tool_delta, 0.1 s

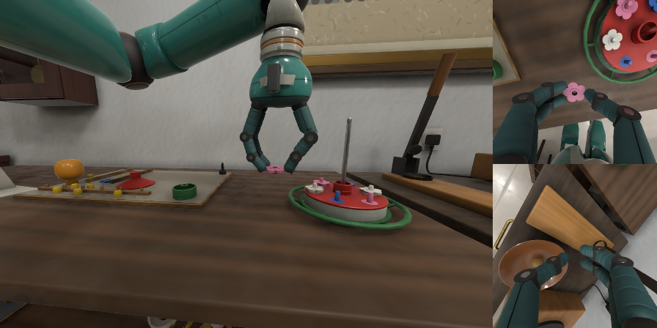R 520 -13 294, -13 92 38, -53 -39 75, 15, tips 0 -17 145, 12 16 147, -12 16 147. L 48 43 266, -1 100 6, 92 3 -39, 26, tips 0 23 145, 12 -20 147, -12 -20 147. Base. Head 31 10. Camera 146, 0 17 99, 100 0 0

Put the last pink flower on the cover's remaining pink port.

R500500500500500500499t500500500i500500500m500500500 L495542500498499530485t500496499i500502499m500501499 B500500500 E499500
